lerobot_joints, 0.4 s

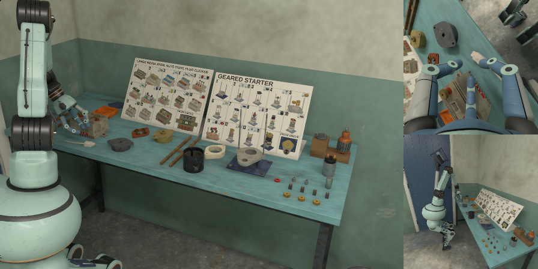R joints -41 14 126 -45 60 -31, 299 112 81, 14 -56 -82, -22 79 -58, 36, tips 0 -26 147, 23 13 147, -23 14 146. Torso joints 181. Base. Camera -837 -961 783, 81 38 -44, 43 -90 1
{"j1.pos": -41.4, "j2.pos": 14.0, "j3.pos": 125.5, "j4.pos": -44.6, "j5.pos": 60.4, "j6.pos": -30.8, "grip.pos": 26, "thumb_x.pos": 0.0, "thumb_y.pos": -26.2, "thumb_z.pos": 146.6, "index_x.pos": 22.7, "index_y.pos": 13.1, "index_z.pos": 146.5, "middle_x.pos": -22.5, "middle_y.pos": 13.6, "middle_z.pos": 146.4, "t1.pos": 180.8, "forward.pos": 0.0, "left.pos": 0.0, "turn_left.pos": 0.0}

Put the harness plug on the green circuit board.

{"j1.pos": -41.1, "j2.pos": 20.0, "j3.pos": 127.4, "j4.pos": -48.6, "j5.pos": 54.8, "j6.pos": -23.7, "grip.pos": 26, "thumb_x.pos": 0.0, "thumb_y.pos": -26.1, "thumb_z.pos": 146.7, "index_x.pos": 22.7, "index_y.pos": 13.1, "index_z.pos": 146.5, "middle_x.pos": -22.6, "middle_y.pos": 13.7, "middle_z.pos": 146.3, "t1.pos": 180.8, "forward.pos": 0.1, "left.pos": 0.0, "turn_left.pos": 0.0}
